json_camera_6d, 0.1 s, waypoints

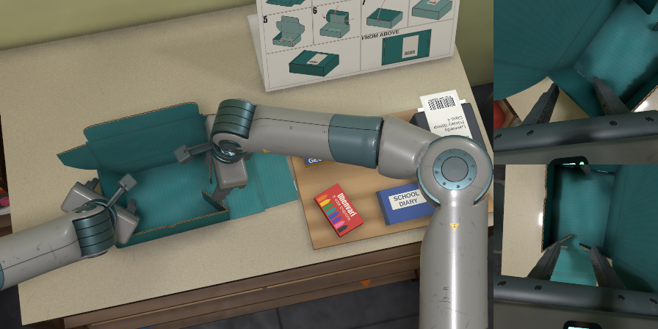R -62 27 1307, -18 34 92, -23 -93 30, 62. L -265 61 1324, -6 -18 98, 85 51 14, 72. Base. Camera 1324, 0 -32 -95
{"right": {"position": [-0.062, 0.027, 1.307], "rotation": [-0.958, 0.156, -0.241, -0.227, -0.927, 0.300], "gripper": 0.062}, "left": {"position": [-0.265, 0.061, 1.324], "rotation": [0.522, -0.845, -0.119, 0.851, 0.505, 0.142], "gripper": 0.072}, "base": [0.000, 0.000, 0.000]}

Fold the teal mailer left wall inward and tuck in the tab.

{"right": {"position": [-0.063, 0.032, 1.317], "rotation": [-0.958, 0.163, -0.235, -0.231, -0.925, 0.302], "gripper": 0.061}, "left": {"position": [-0.267, 0.066, 1.337], "rotation": [0.565, -0.821, -0.077, 0.808, 0.533, 0.251], "gripper": 0.072}, "base": [0.000, 0.000, 0.000]}
